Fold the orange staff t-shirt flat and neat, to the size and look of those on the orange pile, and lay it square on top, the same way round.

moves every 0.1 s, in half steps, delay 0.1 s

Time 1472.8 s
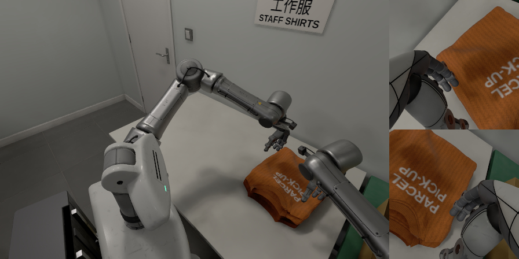C539 R600654345470593481579536550059t512513634i525588635m507588636r489589631e600614254 L584650400471594482420466451058t513486634i524412635m506412635r489411632e493576425

R523484514500502498500
R520486513502502498500
R516488511
hold
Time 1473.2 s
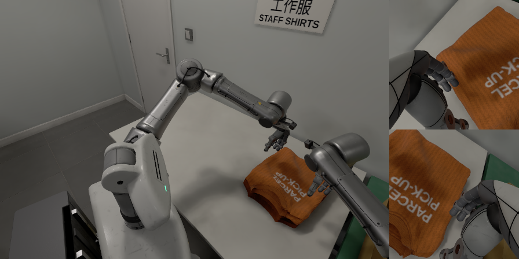C539 R605650348470594481580535549059t512513634i525588635m507588636r489589631e600613257 L584650400471594482420466451058t513486634i524412635m506412635r489411632e493576425

R500496502
hold
hold
R504500510
R512502520
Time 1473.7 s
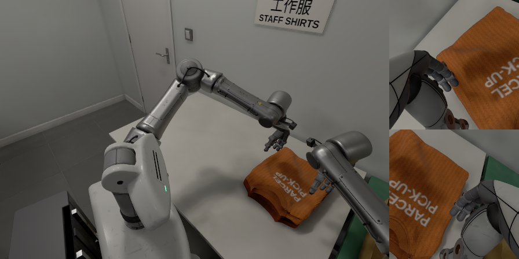C539 R607650349470594482580535549059t512513634i525588635m507588636r489589631e600613258 L584650400471594482420466451058t513486634i524412635m506412635r489411632e493576425

R515502528498500500500
R517504530498498500500
R518504531
R518506535500498502500
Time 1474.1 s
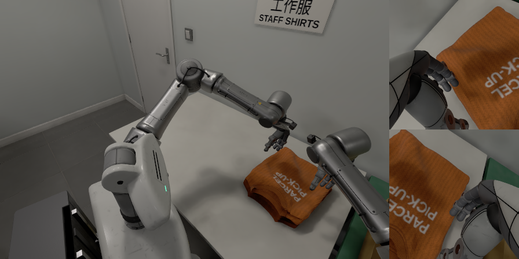C539 R610651354470593481579536549059t512513634i525588635m507588636r489589631e600613263 L584650400471594482420466451058t513486634i524412635m506412635r489411632e493576425

R521508537500498502500
R521512537498496502500
R521514537
R520514535500498500500
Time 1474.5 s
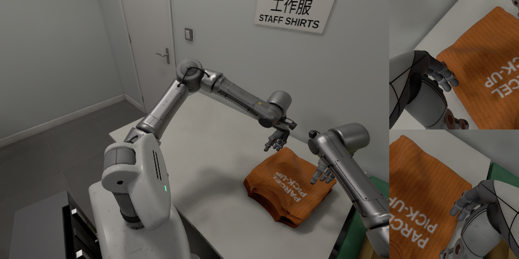C539 R615653362468593480578538551059t512513634i525588635m507588636r489589631e600615272 L584650400471594482420466451058t513486634i524412635m506412635r489411632e493575425

R522516535500498500500
R522518533498498500500
R520522533498498500500
R520526533500498502500
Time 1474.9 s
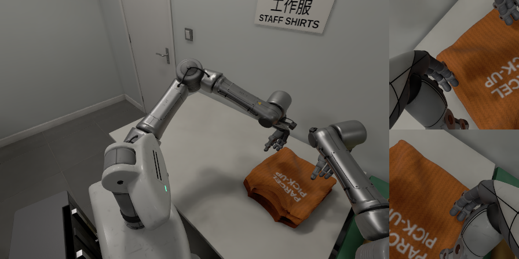C539 R619656369468592478576539551059t512513634i525588635m507588636r489589631e598616281 L584650400471594482420466451058t513486634i524412635m506412635r489411632e493575425

R520532531500498502500
R519534529
R515536526498498500500
R512534520
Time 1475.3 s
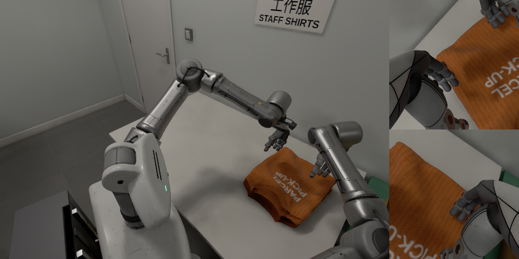C539 R624663376466591477575541552059t512513634i525588635m507588636r489589631e596620289 L584650400471594482420466451058t513486634i524412635m506412635r489411632e493575425

R508532513500500500500e492510524
R505528505e495510517
R502524502500500500500 Le506506499
R502522500
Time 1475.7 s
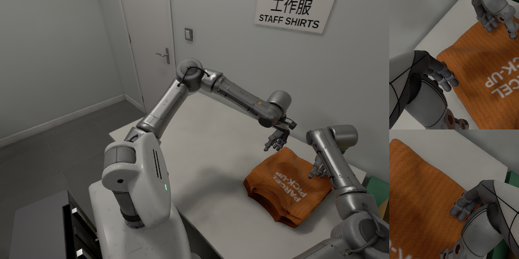C539 R626670380466591476574542552059t512513634i525588635m507588636r489589631e595622294 L584650400471594482420466451058t513487634i524412635m506412635r489411632e493576425

R500516502
R498522500
R498516500
R498512498
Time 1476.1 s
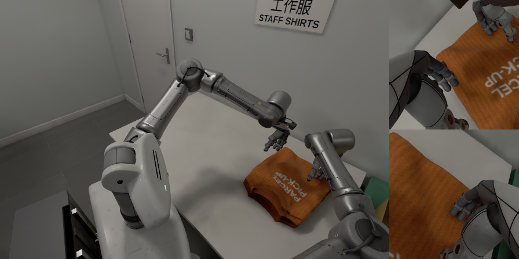C539 R627674380466591475574542552059t512513634i525588635m507588636r489589631e594624295 L583650400471594482420466451058t513486634i524412635m506412635r489411632e493575425

R498510498
R500508498
R500506500
R502502502
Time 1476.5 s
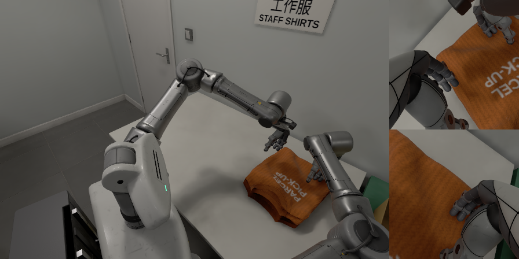C539 R627677380466591475574542552059t512513634i525588635m507588636r489589631e594625295 L583650400471594482420466451058t513486634i524412635m506412635r489411632e493575425

R503498504
R505498503
R505498503
R505498503
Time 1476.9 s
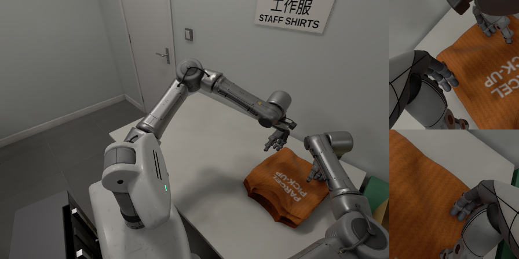C539 R628677381466591475574542552059t512513634i525588635m507588636r489589631e594625296 L583650400471594482420466451058t513486634i524412635m506412635r489411632e493575425

R505498505i500500501
R507498505
R507498503
R507498503i500501500
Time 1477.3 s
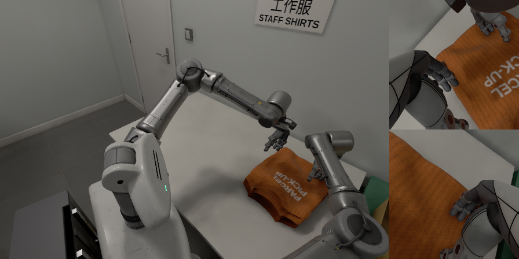C539 R629677382466591475574542552059t512513634i525588636m507588636r489589631e593625299 L583650400471594482420466451058t513486634i524412635m506412635r489411632e493575425

R505498503
R505498503i500501499
R503498504
R502498502
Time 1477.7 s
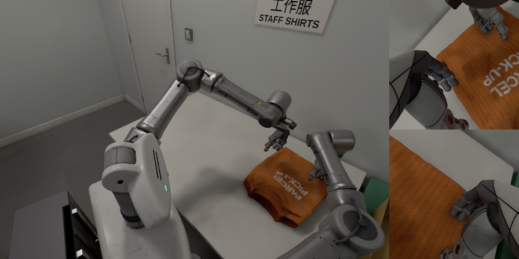C539 R631677383466591475574542552059t512513634i525588636m507588636r489589631e592625301 L583650400471594482420466451058t513486634i524412635m506412635r489411632e493575425

hold
hold
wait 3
R497498496
hold
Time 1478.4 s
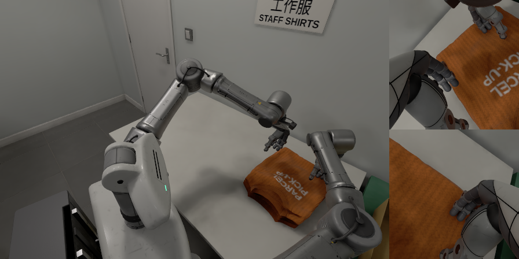C539 R632677384466591475574542552059t512513634i525588635m507588636r489589631e591625302 L583650400471594482420466451058t513486634i524412635m506412635r489411632e493575425

hold
hold
R500500498
R500500498502500500500
R500500498
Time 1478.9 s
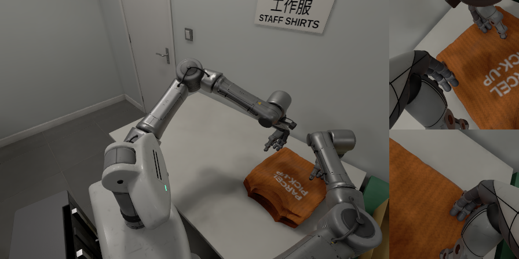C539 R632678384466591475574542552059t512513634i525588635m507588636r489589631e591625302 L583650400471594482420466451058t513486634i524412635m506412635r489411632e493575425

R502500498502500498500
R502500500502500498500
R504500501502500498500
R505500503502500498500
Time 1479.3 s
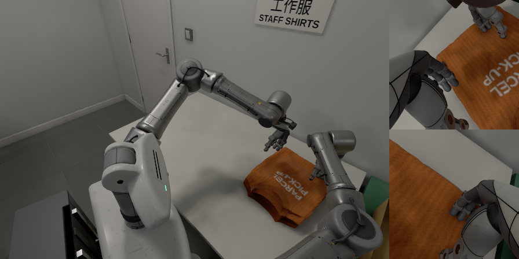C539 R633678384467591477575541553059t512513634i525588635m507588636r489589631e592626301 L583650400471594482420466451058t513486634i524412635m506412635r489411632e493575425

R505500503502500498500i500500501
R505500503502498498500
R505498503502500498500
R505498503502500498500
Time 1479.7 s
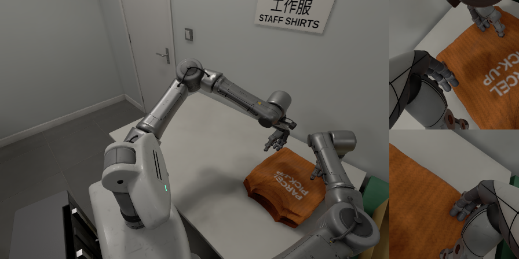C539 R634678385468592477575539554058t512513634i525587636m507588636r489589631e591626302 L583650400471594482420466451058t513486634i524412635m506412635r489411632e493575425

R505498503502500498500i501501500
R505498503502500498500
R504498501i501502500
hold
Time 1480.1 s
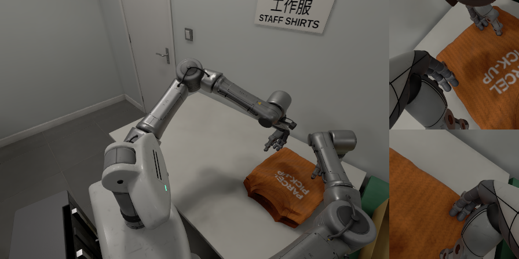C539 R636678386469593478576538554058t512513634i525587636m507588636r489589631e590626304 L583650400471594482420466451058t513486634i524412635m506412635r489411632e493575425

Ri500502499
Ri500502499
hold
Ri499502500
hold
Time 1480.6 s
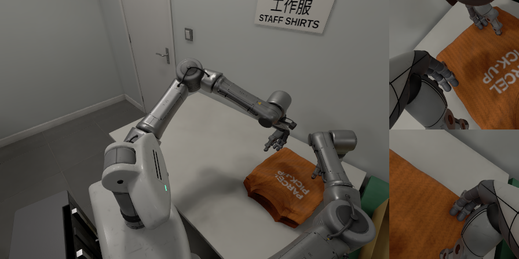C539 R636678386469593478576538554059t512513634i525589635m507588636r489589631e590626304 L583650400471594482420466451058t513486634i524412635m506412635r489411632e493575425

R498496498
R498490498
R498486498
R498482498
R497480496i500499500
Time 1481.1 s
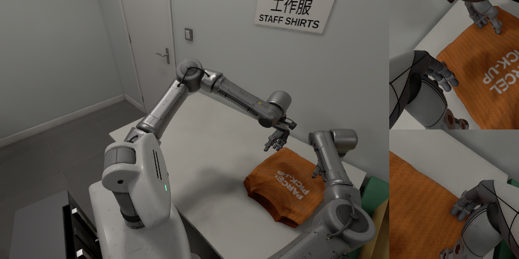C539 R636677386469593478576538554059t512513634i524590635m507588636r489589631e590625304 L583650400471594482420466451058t513486634i524412635m506412635r489411632e493575425

R495476497
R497474496
R497470496
R497466492
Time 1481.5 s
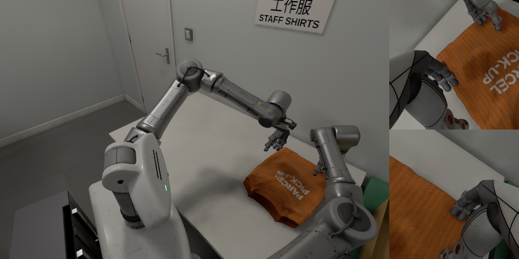C539 R636672386469593478576538554059t512513634i524589635m507588636r489589631e590623305 L583650400471594482420466451058t513486634i524412635m506412635r489411632e493575425

R496462487502502498500
R492456475
R488450466502502498500
R485450458500504500500
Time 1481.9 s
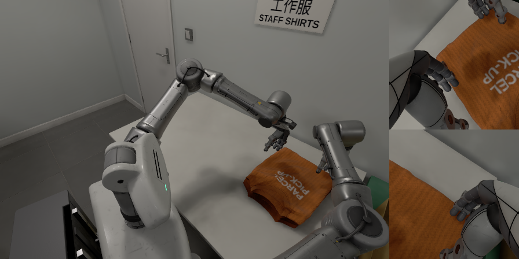C539 R635664383470593479577536553059t512513634i524589635m507588636r489589631e592620301 L583650400471594482420466451058t513486634i524412635m506412635r489411632e493575425

R482454454500504500500
R476462457
R473470458500502500500
R469476459500502500500e512486453
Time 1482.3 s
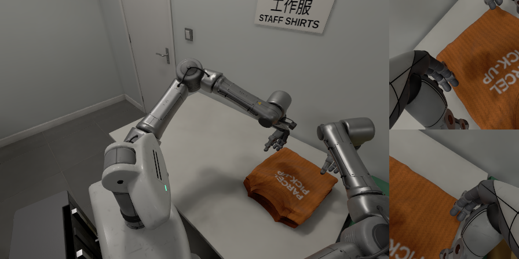C539 R632656375471594481578535552059t512513634i524589635m507588636r489589631e596616289 L583650400471594482420466451058t513486634i524412635m506412635r489411632e493575425

R466480457500502500500e510488452
R462482456500502502500
R460484456500502502500
R460484458500502500500
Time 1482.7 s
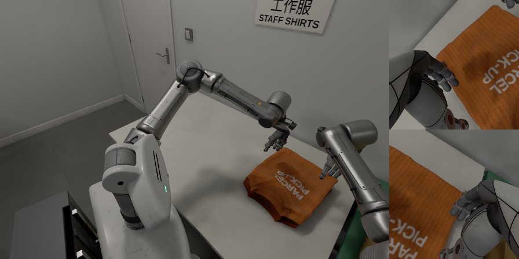C539 R625652366471594482579534551059t512513634i524589635m507588636r489589631e598614278 L583650400471594482420466451058t513486634i524412635m506412635r489411632e493576425

R460490458500502500500
R461492460
R461492462
R464496466500502502500
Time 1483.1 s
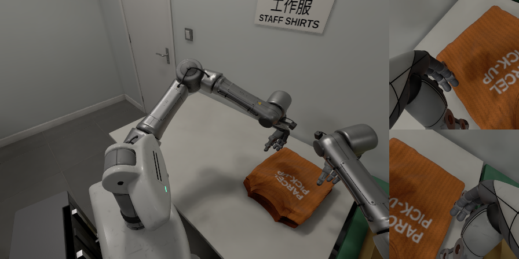C539 R617650358472594482580533550059t512513634i524589635m507588636r489589631e600613268 L584650400471594482420466451058t513486634i524412635m506412635r489411632e493576425

R468498469
R478498479
R488498492498500500500
R496498501
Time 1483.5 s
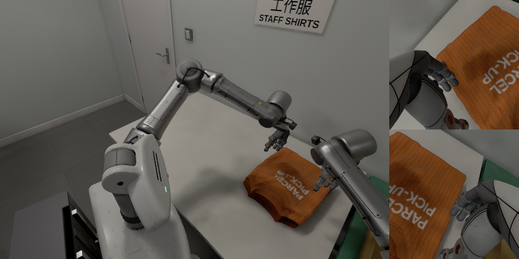C539 R612650352471594483580534549059t512513634i524589635m507588636r489589631e600613261 L584650400471594482420466451058t513486634i524412635m506412635r489411632e493576425

hold
hold
hold
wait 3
R493494493502500498500t500498500i500502500m500503500r500503500 L489496498502500498500t500502500i500498500m500498500r500498500e499492504
